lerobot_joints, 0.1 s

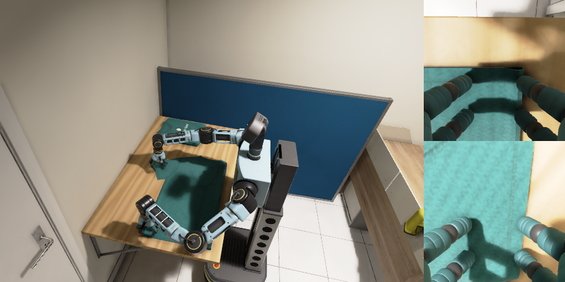R joints 76 14 -78 38 75 -84 -11, 631 -181 25, 1 1 -100, 83 55 2, 40, tips 19 -28 131, 19 28 131, -19 28 131, -19 -28 131. L joints 52 44 -52 84 -117 96 29, 528 282 24, 0 0 -100, 100 -2 0, 40, tips 18 28 131, 19 -28 132, -19 -28 131, -19 28 131. Torso joints 633. Base. Camera 166 992 1259, 8 -78 -62, -98 -17 8
{"right_j1.pos": 76.2, "right_j2.pos": 14.2, "right_j3.pos": -77.7, "right_j4.pos": 37.9, "right_j5.pos": 74.9, "right_j6.pos": -83.7, "right_j7.pos": -10.7, "right_grip.pos": 36, "right_thumb_x.pos": 18.7, "right_thumb_y.pos": -28.3, "right_thumb_z.pos": 131.1, "right_index_x.pos": 18.6, "right_index_y.pos": 28.1, "right_index_z.pos": 131.1, "right_middle_x.pos": -18.6, "right_middle_y.pos": 27.9, "right_middle_z.pos": 131.3, "right_ring_x.pos": -18.6, "right_ring_y.pos": -27.8, "right_ring_z.pos": 131.0, "left_j1.pos": 52.2, "left_j2.pos": 44.0, "left_j3.pos": -51.7, "left_j4.pos": 84.4, "left_j5.pos": -117.2, "left_j6.pos": 96.3, "left_j7.pos": 28.8, "left_grip.pos": 36, "left_thumb_x.pos": 18.4, "left_thumb_y.pos": 28.0, "left_thumb_z.pos": 131.1, "left_index_x.pos": 18.6, "left_index_y.pos": -28.4, "left_index_z.pos": 131.5, "left_middle_x.pos": -18.6, "left_middle_y.pos": -28.2, "left_middle_z.pos": 131.1, "left_ring_x.pos": -18.6, "left_ring_y.pos": 28.2, "left_ring_z.pos": 131.2, "t1.pos": 632.8, "forward.pos": 0.0, "left.pos": 0.0, "turn_left.pos": 0.0}

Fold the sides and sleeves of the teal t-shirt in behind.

{"right_j1.pos": 75.4, "right_j2.pos": 15.1, "right_j3.pos": -77.7, "right_j4.pos": 39.3, "right_j5.pos": 74.7, "right_j6.pos": -83.2, "right_j7.pos": -10.2, "right_grip.pos": 36, "right_thumb_x.pos": 18.7, "right_thumb_y.pos": -28.3, "right_thumb_z.pos": 131.1, "right_index_x.pos": 18.6, "right_index_y.pos": 28.3, "right_index_z.pos": 131.1, "right_middle_x.pos": -18.6, "right_middle_y.pos": 28.0, "right_middle_z.pos": 131.3, "right_ring_x.pos": -18.6, "right_ring_y.pos": -27.9, "right_ring_z.pos": 130.9, "left_j1.pos": 51.5, "left_j2.pos": 44.3, "left_j3.pos": -51.9, "left_j4.pos": 84.7, "left_j5.pos": -117.4, "left_j6.pos": 95.6, "left_j7.pos": 29.0, "left_grip.pos": 36, "left_thumb_x.pos": 18.4, "left_thumb_y.pos": 28.0, "left_thumb_z.pos": 131.1, "left_index_x.pos": 18.6, "left_index_y.pos": -28.4, "left_index_z.pos": 131.5, "left_middle_x.pos": -18.6, "left_middle_y.pos": -28.3, "left_middle_z.pos": 131.1, "left_ring_x.pos": -18.6, "left_ring_y.pos": 28.3, "left_ring_z.pos": 131.2, "t1.pos": 632.8, "forward.pos": 0.1, "left.pos": 0.0, "turn_left.pos": 0.0}
